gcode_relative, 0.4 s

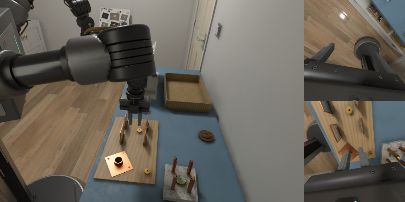R 502 -199 174, 0 0 -100, 88 -47 0, 24. L 413 365 232, 0 0 -100, 0 -100 0, 110. Base. Camera 307 -737 667, 36 74 -56, 92 -40 7

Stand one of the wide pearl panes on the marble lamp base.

T1 G91 G1 X-31.2 Y63.5 Z-39.2 A-0.2 B0.0 C1.2 S24.4
